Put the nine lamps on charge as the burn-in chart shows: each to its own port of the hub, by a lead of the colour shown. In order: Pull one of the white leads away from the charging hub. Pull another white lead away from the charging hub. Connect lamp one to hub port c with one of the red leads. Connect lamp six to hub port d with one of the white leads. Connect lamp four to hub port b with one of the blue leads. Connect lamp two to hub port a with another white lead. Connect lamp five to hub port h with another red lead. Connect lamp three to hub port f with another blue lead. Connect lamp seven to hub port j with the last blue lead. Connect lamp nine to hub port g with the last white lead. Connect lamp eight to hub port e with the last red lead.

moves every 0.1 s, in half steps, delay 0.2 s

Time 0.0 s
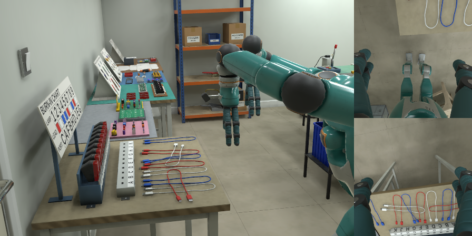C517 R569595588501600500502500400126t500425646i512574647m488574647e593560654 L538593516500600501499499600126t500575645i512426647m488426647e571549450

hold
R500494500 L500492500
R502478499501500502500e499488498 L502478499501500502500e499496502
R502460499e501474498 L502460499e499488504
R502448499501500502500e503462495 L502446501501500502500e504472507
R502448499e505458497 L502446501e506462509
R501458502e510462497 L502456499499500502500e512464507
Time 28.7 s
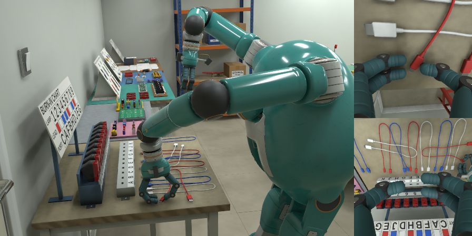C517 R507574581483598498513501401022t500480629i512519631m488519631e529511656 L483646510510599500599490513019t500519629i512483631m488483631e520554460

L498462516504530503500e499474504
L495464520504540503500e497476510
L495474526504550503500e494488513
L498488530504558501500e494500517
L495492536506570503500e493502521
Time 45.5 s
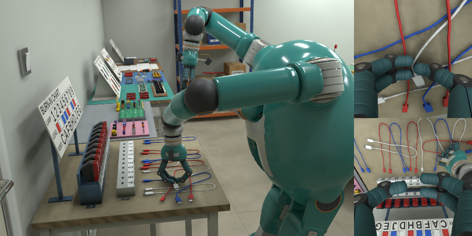C517 R507574581483598498513501401017t500483629i512517630m488517630e529511656 L494646539500600500597500475005t500511629i512490631m488490630e516555475

Ri500501501m500501501
hold
hold
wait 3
R498502498500498500500 L500496500
R493506495500492500500 L500490500
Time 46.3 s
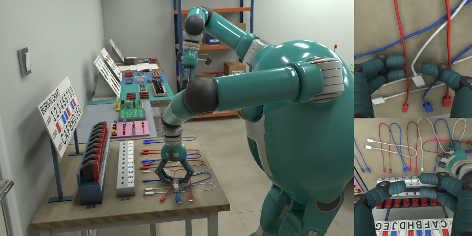C517 R507574581483598498513501401019t500481630i512517631m488517631e529511656 L494646539500600500597500475022t500520630i512481631m488481631e516555475

R483516490502484498500 L500478498
R474526482504474497500 L503468494
R465534475507464495500 L506464487500498500500
R456542470507456495500 L509466477498496500500
R452548466507450495500 L512474467496494499500
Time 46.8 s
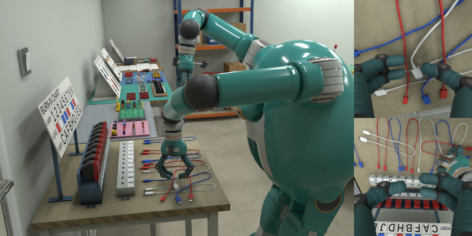C517 R502579578485599498528502404019t500481630i512517631m488517631e526513654 L495640538500600500597500475022t500520630i512481631m488481631e516552473

R448552463507444495500 L518484456494492499500
R445552461507442495500e456532452 L523490447494492501500e511474461
R445552461505442495500e460532450 L526492439492490501500
R448550463503446494500 L527492433492488501500
R452548466503448494500 L527494433492488501500
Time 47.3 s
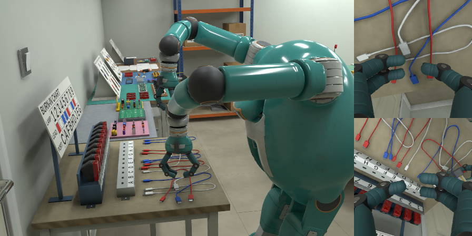C517 R488592568493600498572504430019t500481630i512517631m488517631e513521642 L499635526499600495598500482022t500520630i512481631m488481631e518546465

R457540470503454496500 L526496443492490501500
R465532475500464498500 L522498454494492499500
R478522485500476498500 L512498467496494499500
R491510495 L506500485
R498502500500498502500
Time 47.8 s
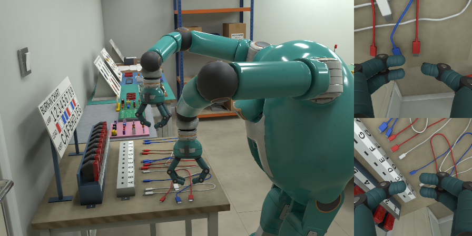C517 R478603560499600498593500464019t500481630i512517631m488517631e505531630 L505633511499599489600500491022t500520630i512481631m488481631e523542453

hold
hold
L501514506499500504500
L503526510499498506500
L506534513499498508500
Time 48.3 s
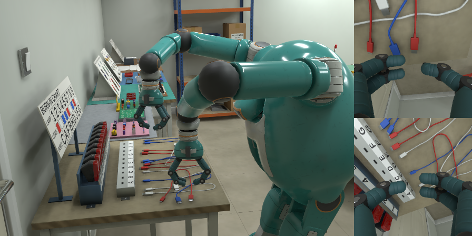C517 R477604560499600498595500468019t500481630i512517631m488517631e505532629 L506633510498599488600501492022t500520630i512481631m488481631e524541452

L506538515501498510500
L506534513501500510500e492518515
L505526509501500506500e494512513
L501514506
L502506502500500502500
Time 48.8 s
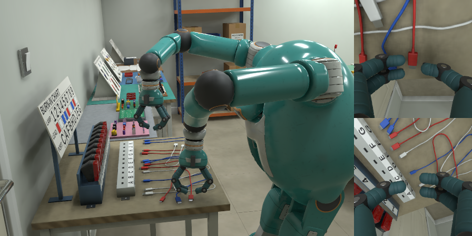C517 R477604560499600498595500468019t500481630i512517631m488517631e505532629 L507643513491599488599508493022t500520630i512481631m488481631e522547456

L500500500
hold
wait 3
L500502500
L500506500
L500508500
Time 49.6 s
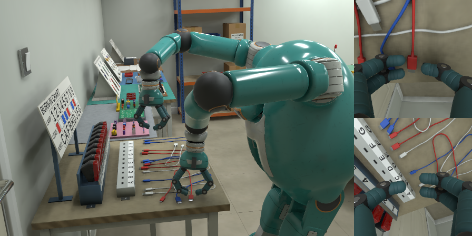C517 R477604560499600498595500468019t500481630i512517631m488517631e505532629 L508644513490599488599510493022t500520630i512481631m488481631e521548457

L500508498
L500508498
L500508500
L500508500
L500508500
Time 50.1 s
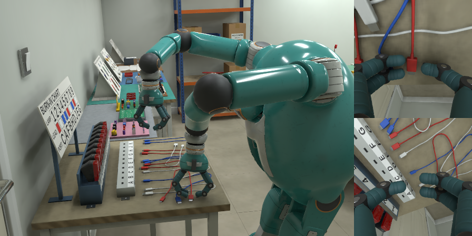C517 R477604560499600498595500468019t500481630i512517631m488517631e505532629 L507646513490599488599510493022t500520630i512481631m488481631e521549457

L500508500
L500500500
hold
hold
Lt500501500
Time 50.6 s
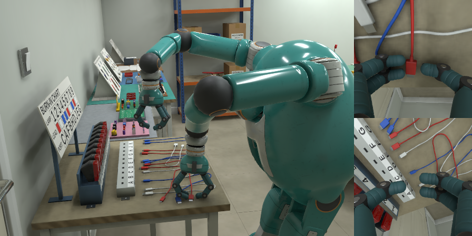C517 R477604560499600498595500468019t500481630i512517631m488517631e505532629 L508647513490599488599509493022t500520629i512481631m488481631e521550457

hold
hold
hold
L498498500
L500498500
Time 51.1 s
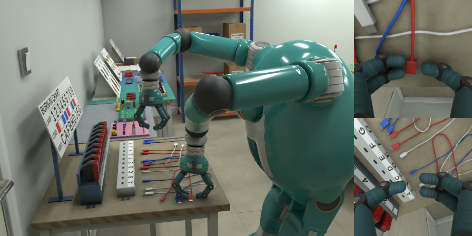C517 R477604560499600498595500468019t500481630i512517631m488517631e505532629 L508647513490599488599510493023t500520629i512481631m488481631e521550457

L506498499
L514500498
L518500498
L518500498500498498500
L510502501501498494500
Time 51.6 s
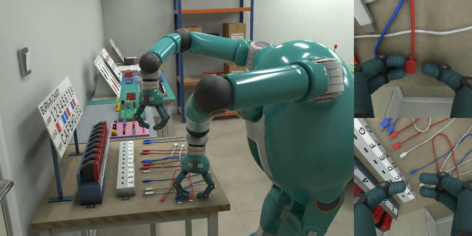C517 R477604560499600498595500468019t500481630i512517631m488517631e505532629 L509647513490599488599510493023t500521629i512481631m488481631e521550456

L501504504499500490500
L497504508500500488500
L495504507500498488500
L497504506
hold
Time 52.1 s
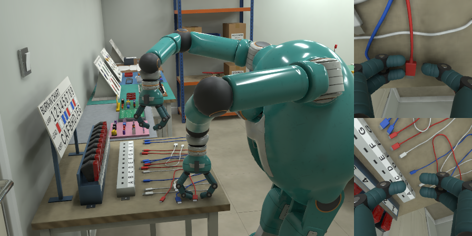C517 R477604560499600498595500468019t500481630i512517631m488517631e505532629 L511647513495599488600504494023t500521629i512481630m488481631e521551457

Li500498502
hold
Li500497502
L500502498
L498502498
Li500497503
L498502498i500496503
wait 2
Lt500495500i500503501m500505500
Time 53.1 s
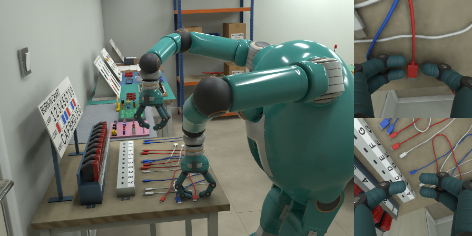C517 R477604560499600498595500468019t500481630i512517631m488517631e505532629 L511647514499599488600500495022t500521629i512482630m488481631e521551457

L498504498i500504501
Lt500495500i500504501m500505500
Lt500497500i500504501m500505500
Lt500497500i500504501m500505500
Lt500502500i500504501m500500499
Li500504501m500499499
